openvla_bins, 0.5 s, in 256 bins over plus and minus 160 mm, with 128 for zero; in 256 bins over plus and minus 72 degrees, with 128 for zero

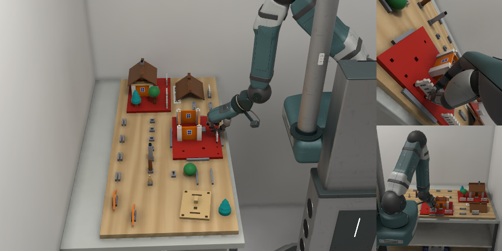R 99 17 1758, -7 57 82, -100 -6 -5, 0, tips 15 37 124, 16 54 126, 6 44 70. Base. Camera 1118, -1 -81 -59

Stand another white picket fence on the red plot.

128 132 131 127 129 129 0 128 128 128 128 128 128 128 128 128 128 128 128
